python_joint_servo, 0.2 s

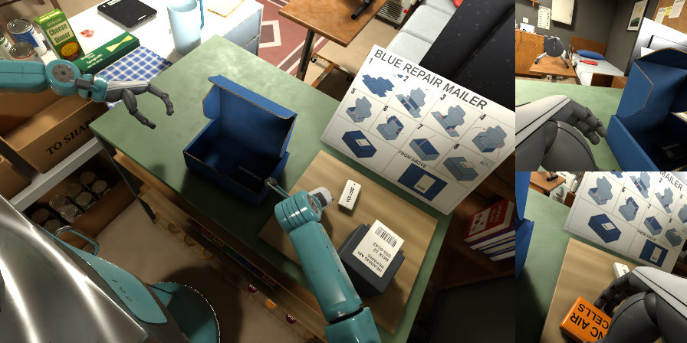R joints 51 37 -66 103 19 -79 89, 533 -177 26, 8 16 -98, 90 -43 0, 50, tips 15 16 125, 21 77 126, 4 84 125. L joints 34 76 -52 107 129 -19 1, 463 257 121, 0 -82 -57, -100 0 0, 47, tips 15 -16 124, 21 -78 125, 4 -78 125. Torso joints 335. Base. Camera 179 -198 720, 45 23 -86, 58 -81 9
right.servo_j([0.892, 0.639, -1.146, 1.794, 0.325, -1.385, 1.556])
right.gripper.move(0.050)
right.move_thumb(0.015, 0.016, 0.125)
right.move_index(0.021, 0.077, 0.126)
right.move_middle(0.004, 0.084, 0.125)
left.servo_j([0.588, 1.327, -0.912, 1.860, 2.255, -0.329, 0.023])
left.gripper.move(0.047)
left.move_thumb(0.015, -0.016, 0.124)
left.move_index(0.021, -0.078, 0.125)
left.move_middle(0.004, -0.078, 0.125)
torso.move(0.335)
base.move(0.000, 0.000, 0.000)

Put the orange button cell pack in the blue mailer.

right.servo_j([0.890, 0.640, -1.145, 1.791, 0.330, -1.381, 1.554])
right.gripper.move(0.033)
right.move_thumb(0.017, 0.027, 0.123)
right.move_index(0.020, 0.067, 0.124)
right.move_middle(0.004, 0.078, 0.124)
left.servo_j([0.589, 1.327, -0.912, 1.861, 2.254, -0.329, 0.024])
